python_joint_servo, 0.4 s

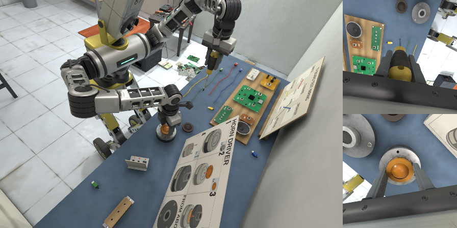R joints 112 20 -107 93 -70 80 -7, 440 -50 842, 0 0 -100, 96 -26 0, 54. L joints 147 21 -127 68 -39 102 133, 450 166 1092, 0 -1 -100, -99 -14 0, 32. Torso joints 238. Base. Camera 749 -440 1538, -39 51 -77, 71 69 10
right.servo_j([1.951, 0.354, -1.868, 1.627, -1.216, 1.403, -0.117])
right.gripper.move(0.054)
left.servo_j([2.563, 0.368, -2.212, 1.181, -0.681, 1.788, 2.316])
left.gripper.move(0.032)
torso.move(0.238)
base.move(0.000, 0.000, 0.000)

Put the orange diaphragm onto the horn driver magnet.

right.servo_j([1.946, 0.355, -1.871, 1.631, -1.222, 1.398, -0.113])
right.gripper.move(0.051)
left.servo_j([2.563, 0.368, -2.212, 1.179, -0.681, 1.788, 2.316])
left.gripper.move(0.018)
